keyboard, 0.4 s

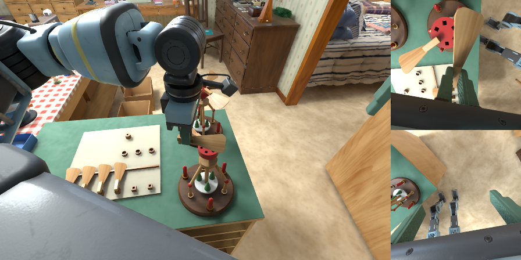R 383 208 239, 0 100 0, 93 0 -38, 110. L -20 317 288, 0 100 -1, -18 -1 -98, 11. Base. Camera 615, 0 71 70, 100 0 0

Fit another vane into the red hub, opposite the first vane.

L> d55 f2 s7 e30 x11
